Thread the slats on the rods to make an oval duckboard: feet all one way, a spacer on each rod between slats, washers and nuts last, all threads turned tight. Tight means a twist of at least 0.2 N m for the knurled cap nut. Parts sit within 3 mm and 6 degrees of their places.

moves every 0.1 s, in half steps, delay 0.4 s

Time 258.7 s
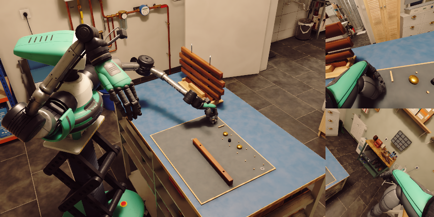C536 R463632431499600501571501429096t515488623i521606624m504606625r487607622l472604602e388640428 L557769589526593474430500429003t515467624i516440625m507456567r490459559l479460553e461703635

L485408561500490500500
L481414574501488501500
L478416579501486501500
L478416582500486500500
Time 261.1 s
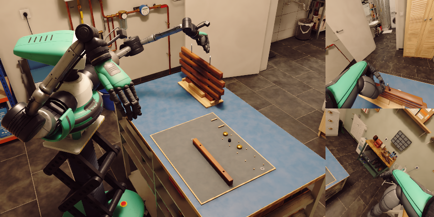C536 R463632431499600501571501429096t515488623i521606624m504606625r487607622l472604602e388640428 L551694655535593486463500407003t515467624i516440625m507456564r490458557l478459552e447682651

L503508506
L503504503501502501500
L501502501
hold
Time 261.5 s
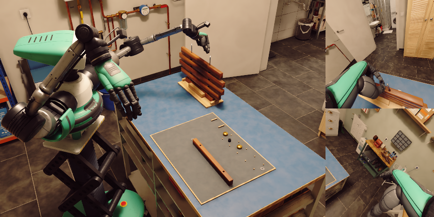C536 R463632431499600501571501429096t515488623i521606624m504606625r487607622l472604602e388640428 L552695655535593486463500407003t515467624i516440625m507456564r490458557l478459552e447682651

hold
hold
L503498494
L507498487
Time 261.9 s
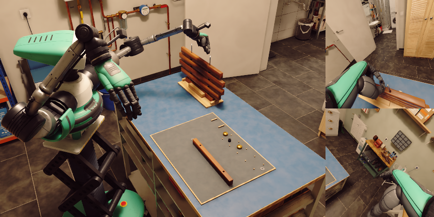C536 R463632431499600501571501429096t515488623i521606624m504606625r487607622l472604602e388640428 L552696656534593486462500407003t515467624i516440625m507456564r490458557l478459552e447682651

L511498480
L511500480
L510506487
L504512499
L501520504
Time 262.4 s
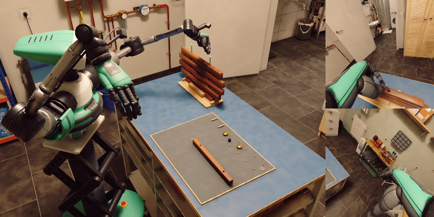C536 R463632432499600501571501429096t515488623i521606624m504606625r487607622l472604602e388640428 L553696654534593486462500407003t515467624i516440625m507456564r490458557l478459552e449682650

L500528503
L499554501
L500574500
L500568500
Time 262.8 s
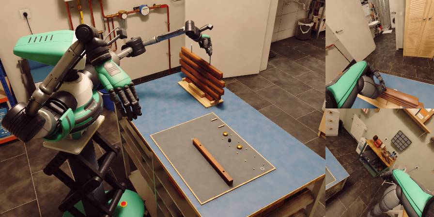C536 R463632431499600501571501429096t515488623i521606624m504606625r487607622l472604602e388640428 L555698652534593486462500407003t515467624i516440625m507456564r490458557l478459552e450683649

L500544500499500499500
L499520499
hold
hold
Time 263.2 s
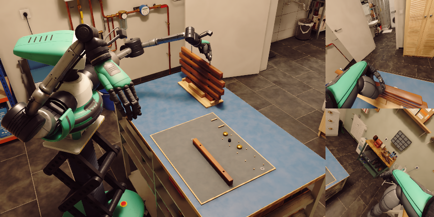C536 R463632431499600501571501429096t515488623i521606624m504606625r487607622l472604602e388640428 L555710653534593487463501407003t515467624i516440625m507456564r490458557l478459552e447685651

hold
hold
hold
Lt501497499i501504499
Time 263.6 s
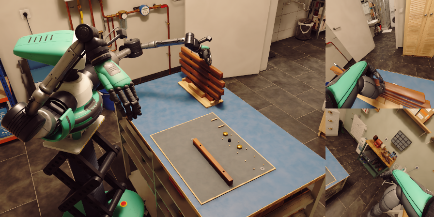C536 R463632431499600501571501429096t515488623i521606624m504606625r487607622l472604602e388640428 L555713653535593486463500407003t515466624i516440625m507456564r490458557l478459552e446686652

Lt500499500i500501500
Lt500501500i500499500
Lt500502500i499498500
Lt500502500i499498500
Lt500503500i499497500
Lt500504500i499493500m500501503r500501502l500500502
Li499492499m500501505r500501504l500500503
Li500494500l501502505
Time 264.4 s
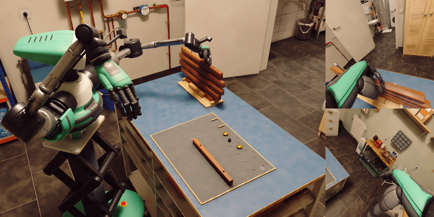C536 R463632431499600501571501429096t515488623i521606624m504606625r487607622l472604602e388640428 L555713653535593486463500407006t515468624i515439625m507456564r490458557l478459552e446686652

Lt500502500i500499500
L494496503m500500502r500500502l500501502
L483494506i500502500m500500502r500500502l500500502
L469490503t500499500m499499505r500500504l500500503
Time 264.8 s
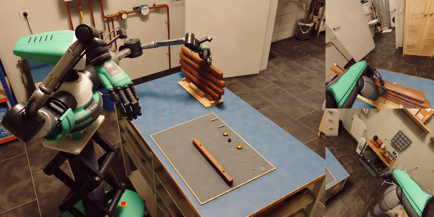C536 R463632431499600501571501429096t515488623i521606624m504606625r487607622l472604602e388640428 L555713653535593486463500407013t515472624i515432625m507457568r490459560l478459554e446686652

L458488492500504503500t501493499i501506499m499499503r500500502l501500501
L459490471500510503500t501498500i501503500m500499503r500500502l501500501
L468498446499514501500t501493498i501508498m500500499r500500499l501500499
L488512427500520500500t500504501i499498501m500500501r500500501l500500501
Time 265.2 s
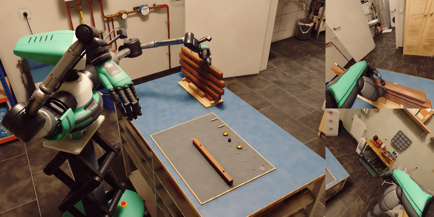C536 R464632431499600501571501429096t515488623i521606624m504606625r487607622l472604602e388640428 L553713653535593486463500407014t515474624i515432625m507457571r490459563l478460558e443685654

L508528412500524500500
L520542405499528501500
L526550402499530501500
L529552402500532500500e534510480
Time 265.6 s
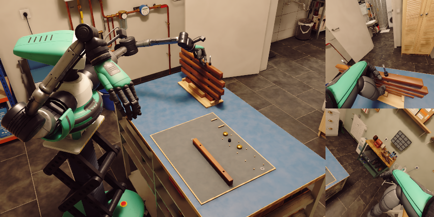C536 R463632432499600501571501429096t515488623i521606624m504606625r487607622l472604602e388640428 L546711646533593484456500410006t516468623i516438624m506456573r490459565l479461559e439684656

L529552402500532500500
L529548402499532499500
L530552401499532499500
L530550401500530500500
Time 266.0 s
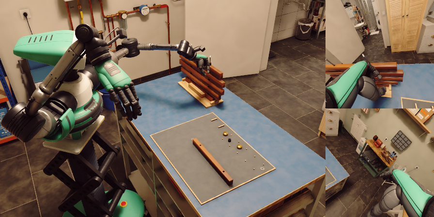C536 R463632431499600501571501429096t515488623i521606624m504606625r487607622l472604602e388640428 L550721626529593478439500421013t515473624i515433626m506456574r490459566l478461560e445687653

L529552402500530500500
L530550404499530499500
L530552404499530499500
L530550401500532500500e543520445
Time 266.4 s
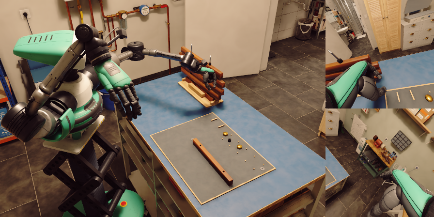C536 R463632431499600501571501429096t515488623i521606624m504606625r487607622l472604602e388640428 L556731605523593472422500437013t515473624i515433626m506456574r490459566l478461560e454691646

L530550401501532499500e543520439
L532552405500530497500e538522436
L528558412499530499500
L523560425499530499500
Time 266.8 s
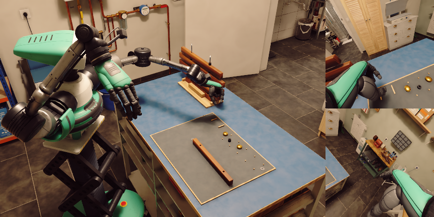C536 R463632431499600501571501429096t515488623i521606624m504606625r487607622l472604602e388640428 L562742585516593467411499455013t515473624i515433626m506456574r490459566l478461560e463696635

L521566439500528497500
L517556457500522497500
L511536474499514499500
L506516489500506500500
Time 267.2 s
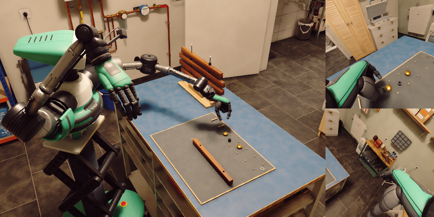C536 R463632431499600501571501429096t515488623i521606624m504606625r487607622l472604602e388640428 L568754565508593464403499477013t515473624i515433626m506456574r490459566l478461560e470701622

L501506496
hold
hold
hold
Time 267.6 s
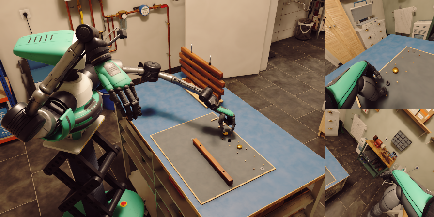C536 R464632431499600501571501429096t515488623i521606624m504606625r487607622l472604602e388640428 L571764557503593463400499491013t515473624i515433626m506456574r490459566l478461560e472705614

L506508494
L511520489499500499500
L514536483
L513544482499500499500
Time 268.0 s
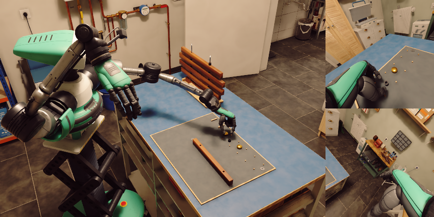C536 R463632431499600501571501429096t515488623i521606624m504606625r487607622l472604602e388640428 L571765557503593464400500491013t515473624i515433626m506456574r490459566l478461560e472705613

L507540487
L504528496
L501512501
hold
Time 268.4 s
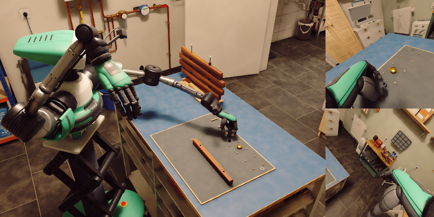C536 R463632431499600501571501429096t515488623i521606624m504606625r487607622l472604602e388640428 L573771554503593463400500491013t515473624i515433626m506456574r490459566l478461560e473708606

Lt499500500
L500502500
hold
Lt498500500
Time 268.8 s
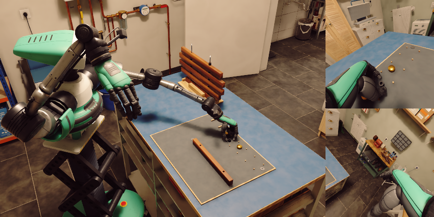C536 R463632431499600501571501429096t515488623i521606624m504606625r487607622l472604602e388640428 L574775553504593463400500491013t516473624i515433626m506456574r490459566l478461560e473710604

L500500500
L500500503
L500498503
L500498503
hold
Lt499497500i500505500
Lt500495500i500507500
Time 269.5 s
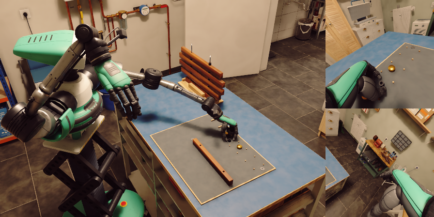C536 R463632431499600501571501429096t515488623i521606624m504606625r487607622l472604602e388640428 L574775554504593463400500491013t515473624i515433626m506456574r490459566l478461560e473710604

Li501507500
Lt501495500i501508500
Lt501496500i501507500
Lt501498499i501504498
L500500500501500501500t500494498i501507497m500500498r500500498l501500498
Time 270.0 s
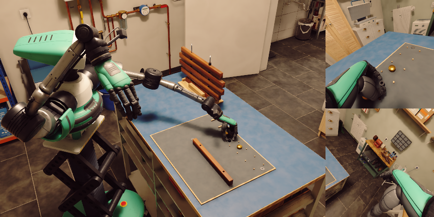C536 R463632431499600501571501429096t515488623i521606624m504606625r487607622l472604602e388640428 L574774554504593463400500491007t514470624i515438626m506456574r490459566l478461560e473710604

Lt500492497i501507496m500500497r500500497
Lt500491498i501508498m500500497l501500497
Lm500500497r500500497
Lm500500497r500500497l500500498
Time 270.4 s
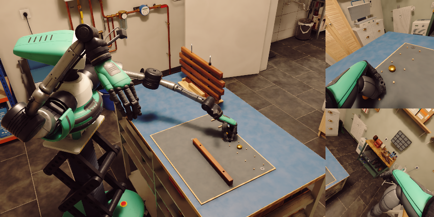C536 R463632431499600501571501429096t515488623i521606624m504606625r487607622l472604602e388640428 L574774554504593463400500491005t515469625i516442626m506456574r490459566l478461560e473709604

Lm500500497l500500498
Lm500500497r500500497l500500498
L500496500
L499484501m500500497r500499498l500499498
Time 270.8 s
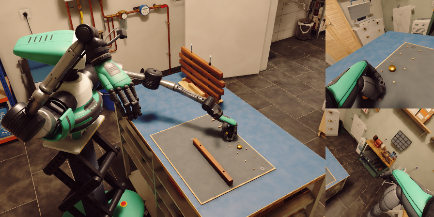C536 R463632431499600501571501429096t515488623i521606624m504606625r487607622l472604602e388640428 L574775554503593463400500491004t515468624i516442626m506456570r490460562l479461557e473709604

L496464507
L492440517499496499500e498472548
L485424530499492499500m500500499r500499499l500499499
L476422547500488500500
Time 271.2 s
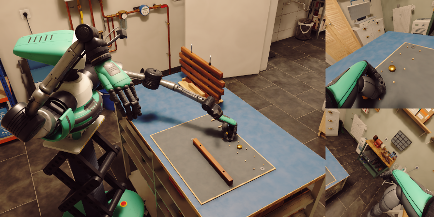C536 R463632431499600501571501429096t515488623i521606624m504606625r487607622l472604602e388640428 L574774554503593463400500491004t515468624i516443626m506456567r490460559l479460554e473709605

L471428561501484501500
L464438577499482501500
L460446587499478501500
L458450594500476503500
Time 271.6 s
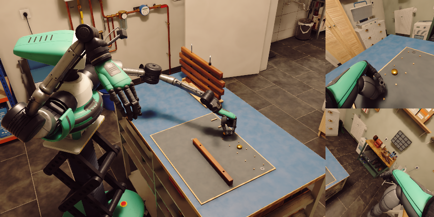C536 R463632431499600501571501429096t515488623i521606624m504606625r487607622l472604602e388640428 L572761558506593463401501487004t515468624i516443626m506456565r490458558l478459553e471703617

L455450594501476501500
L455452594500476500500
L457452595499476501500
L458450594500476503500
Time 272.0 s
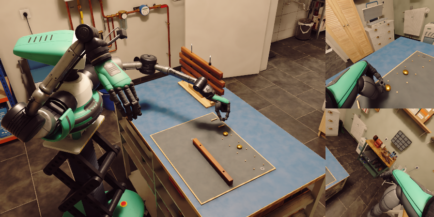C536 R463632431499600501571501429096t515488623i521606624m504606625r487607622l472604602e388640428 L565749574511593464404501473004t515468624i516443626m506456565r490458558l478459553e463698634

L457452595500476503500
L458452594500476503500
L457452595500476503500
L458450594500476500500
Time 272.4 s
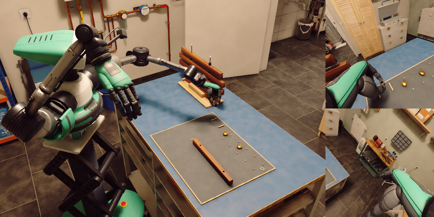C536 R463632431499600501571501429096t515488623i521606624m504606625r487607622l472604602e388640428 L556738593517593467410501456004t515468624i516443626m506456565r490458558l478459553e452692647

L457450595500476500500
L458450594501476501500
L458452594500476503500
L458452594500476503500
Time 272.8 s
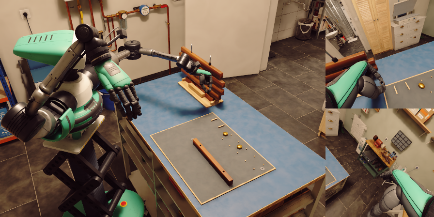C536 R463632431499600501571501429096t515488623i521606624m504606625r487607622l472604602e388640428 L547728612522593470419501441004t515468624i516443626m506456565r490458558l478459553e440687655

L458450594500476500500e449488517
L460450592500476500500
L460450592500476500500
L458452594501476501500
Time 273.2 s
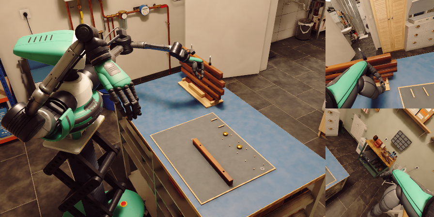C536 R463632431499600501571501429096t515488623i521606624m504606625r487607622l472604602e388640428 L538718632527593474431500428004t515468624i516443626m506456565r490458558l478459553e428681661

L458452594501476501500
L464452594501476501500
L472454594500476500500
L484460596500474500500
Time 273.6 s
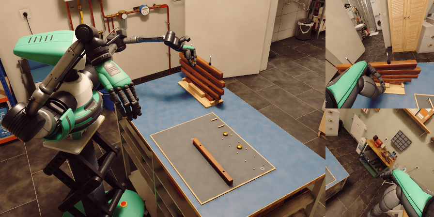C536 R463632431499600501571501429096t515488623i521606624m504606625r487607622l472604602e388640428 L530707651532593479444500417004t515468624i516443626m506456565r490458558l478459553e418679663

L496466598501474501500
L512474599501476501500
L522478597501476499500
L529490587501478499500
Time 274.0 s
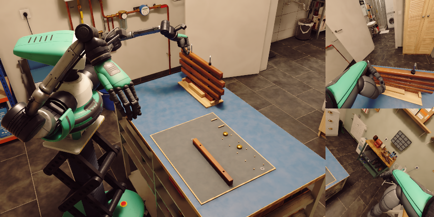C536 R463632431499600501571501429096t515488623i521606624m504606625r487607622l472604602e388640428 L522698671534593485459500409004t515468624i516443626m506456565r490458558l478459553e414678663

L529500570501482499500
L520510542503490500500
L509512517503494500500
L503508503
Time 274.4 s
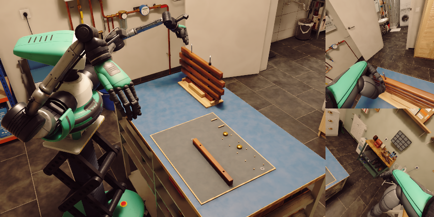C536 R463632431499600501571501429096t515488623i521606624m504606625r487607622l472604602e388640428 L524693691536593490475500403004t515468624i516443626m506456565r490458558l478459553e423679662

hold
hold
hold
hold
